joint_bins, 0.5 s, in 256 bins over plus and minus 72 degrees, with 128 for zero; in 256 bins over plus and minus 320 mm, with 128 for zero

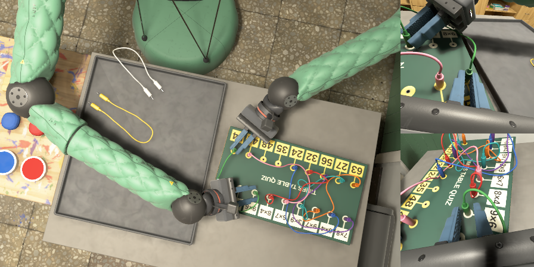R joints 73 17 -82 78 -60 48 -59, 837 230 65, -14 84 -52, 99 17 0, 23. L joints 66 67 -86 128 -153 28 51, 706 187 63, 67 -58 -47, -65 -76 0, 10. Torso joints 578. Base. Camera 801 86 1137, -13 0 -99, -1 100 0

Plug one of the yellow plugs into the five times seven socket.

128 129 128 129 128 128 128 59 128 129 128 129 128 128 128 61 128 128 128 128
